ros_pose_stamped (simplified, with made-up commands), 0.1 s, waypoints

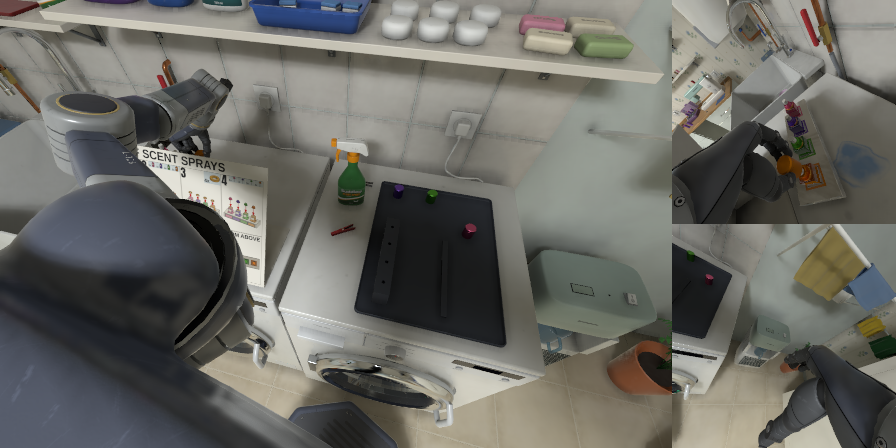R 344 -341 255, 0 0 -100, 100 0 0, 96, tips 15 -12 123, 21 106 124, 4 106 125, -13 107 122, -28 104 102. L 367 763 147, 0 0 -100, 37 -93 0, 19, tips 14 -30 124, 24 -64 125, 5 -65 125, -10 -43 56, -22 -42 51. Base. Head 39 52. Camera 91 49 676, 48 39 -79, 63 -78 0
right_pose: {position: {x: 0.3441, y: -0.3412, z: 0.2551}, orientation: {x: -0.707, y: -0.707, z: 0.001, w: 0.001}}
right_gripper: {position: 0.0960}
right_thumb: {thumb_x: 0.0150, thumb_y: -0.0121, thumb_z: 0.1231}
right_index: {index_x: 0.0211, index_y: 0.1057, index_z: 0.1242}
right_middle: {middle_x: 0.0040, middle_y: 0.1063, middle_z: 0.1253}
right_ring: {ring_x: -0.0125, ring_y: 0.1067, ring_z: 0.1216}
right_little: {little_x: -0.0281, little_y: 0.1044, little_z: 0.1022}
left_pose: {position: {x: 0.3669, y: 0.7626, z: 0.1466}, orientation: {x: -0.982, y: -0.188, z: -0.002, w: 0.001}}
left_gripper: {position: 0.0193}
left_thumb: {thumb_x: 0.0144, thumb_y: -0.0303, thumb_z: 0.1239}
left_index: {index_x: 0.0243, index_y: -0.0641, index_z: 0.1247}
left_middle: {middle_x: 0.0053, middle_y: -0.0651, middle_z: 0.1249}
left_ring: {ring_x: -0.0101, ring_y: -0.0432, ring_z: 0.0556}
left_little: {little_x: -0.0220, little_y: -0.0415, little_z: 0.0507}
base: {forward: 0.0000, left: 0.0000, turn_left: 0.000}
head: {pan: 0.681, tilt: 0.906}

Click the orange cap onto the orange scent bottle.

right_pose: {position: {x: 0.3442, y: -0.3409, z: 0.2552}, orientation: {x: -0.707, y: -0.707, z: 0.000, w: 0.001}}
right_thumb: {thumb_x: 0.0149, thumb_y: -0.0120, thumb_z: 0.1231}
left_pose: {position: {x: 0.3681, y: 0.7621, z: 0.1338}, orientation: {x: -0.983, y: -0.182, z: 0.001, w: 0.002}}
left_gripper: {position: 0.0048}
left_thumb: {thumb_x: 0.0193, thumb_y: -0.0634, thumb_z: 0.1098}
left_index: {index_x: 0.0209, index_y: -0.0482, index_z: 0.1190}
left_middle: {middle_x: 0.0053, middle_y: -0.0489, middle_z: 0.1174}
left_ring: {ring_x: -0.0102, ring_y: -0.0435, ring_z: 0.0555}
left_little: {little_x: -0.0215, little_y: -0.0416, little_z: 0.0511}
base: {forward: 0.0004, left: -0.0008, turn_left: 0.000}
head: {pan: 0.677, tilt: 0.906}
